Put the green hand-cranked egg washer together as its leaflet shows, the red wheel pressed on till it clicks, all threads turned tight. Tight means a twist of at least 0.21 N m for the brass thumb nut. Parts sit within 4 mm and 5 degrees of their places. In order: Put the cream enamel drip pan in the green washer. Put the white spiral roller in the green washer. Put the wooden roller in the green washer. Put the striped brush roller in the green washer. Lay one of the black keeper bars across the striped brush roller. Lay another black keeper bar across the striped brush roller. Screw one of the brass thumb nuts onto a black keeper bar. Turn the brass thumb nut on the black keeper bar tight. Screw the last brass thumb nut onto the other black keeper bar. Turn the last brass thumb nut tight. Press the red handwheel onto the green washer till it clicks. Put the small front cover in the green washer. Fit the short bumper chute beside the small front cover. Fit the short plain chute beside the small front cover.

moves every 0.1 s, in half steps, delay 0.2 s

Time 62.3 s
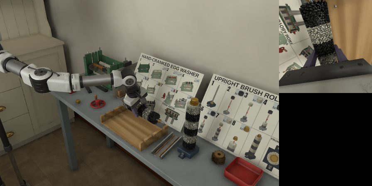C530 R500666504525594523432534435054e394611473

R443420542487502492500
R445426556487502492500
R446430564489502493500
R448436570491502495500
R447442574493500495500
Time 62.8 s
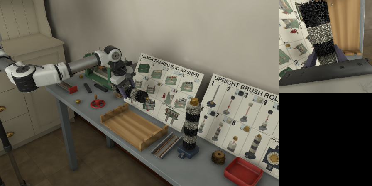C530 R485645514532594511433531432054e387602463

R448446583
R450448585498500498500
R451452589
R453456591502500500500
R455460593504498500500
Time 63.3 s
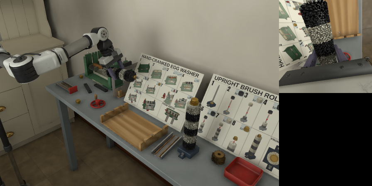C530 R471631534535593506433530432054e390593467

R455464593506498501500
R454468597508498503500
R456472598510498503500
R458476600510498503500
R460480600509498505500
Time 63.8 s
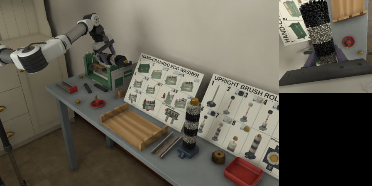C530 R458621560534593511434532432054e397588477

R460484602509498505500
R462488604509498505500e530498570
R466494605507498505500e528506570
R468502603507498505500e526506573
R470510603505498505500e522502575
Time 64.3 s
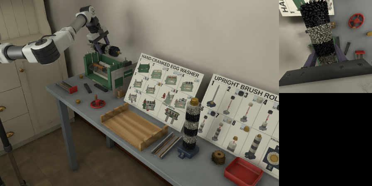C530 R448618588529594519433534434054e405586495

R474518602506498503500
R480528600504498502500
R485540595
R494552590502500502500
R501564579
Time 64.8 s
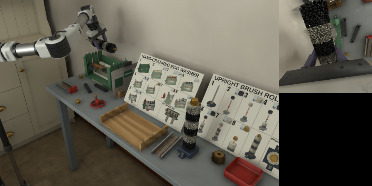C530 R441624616525594523433534435054e410588517

R509572561
R513570546
R513556528
R511538513
R505518505
